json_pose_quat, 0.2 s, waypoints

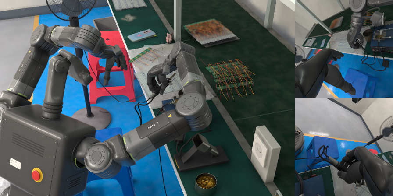R 586 -159 90, 0 0 -100, -5 100 0, 18, tips 16 28 124, 21 62 125, 4 61 125, -13 59 121, -28 57 109. L 430 -75 231, 0 0 -100, -100 0 0, 96, tips 15 12 123, 21 -106 124, 4 -106 125, -13 -107 122, -28 -104 102. Camera -507 -830 999, 67 44 -59, 53 -85 -4
{"right": {"position": [0.586, -0.159, 0.090], "rotation": [0.000, 0.025, -1.000, -0.001], "gripper": 0.018, "thumb": [0.016, 0.028, 0.124], "index": [0.021, 0.062, 0.125], "middle": [0.004, 0.061, 0.125], "ring": [-0.013, 0.059, 0.121], "little": [-0.028, 0.057, 0.109]}, "left": {"position": [0.430, -0.075, 0.231], "rotation": [0.000, -0.708, 0.707, 0.001], "gripper": 0.096, "thumb": [0.015, 0.012, 0.123], "index": [0.021, -0.106, 0.124], "middle": [0.004, -0.106, 0.125], "ring": [-0.013, -0.107, 0.122], "little": [-0.028, -0.104, 0.102]}}

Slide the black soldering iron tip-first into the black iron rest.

{"right": {"position": [0.576, -0.160, 0.110], "rotation": [0.001, 0.025, -1.000, -0.001], "gripper": 0.003, "thumb": [0.016, 0.054, 0.115], "index": [0.020, 0.049, 0.121], "middle": [0.004, 0.054, 0.122], "ring": [-0.012, 0.056, 0.121], "little": [-0.027, 0.058, 0.109]}, "left": {"rotation": [0.000, -0.708, 0.707, 0.002]}}
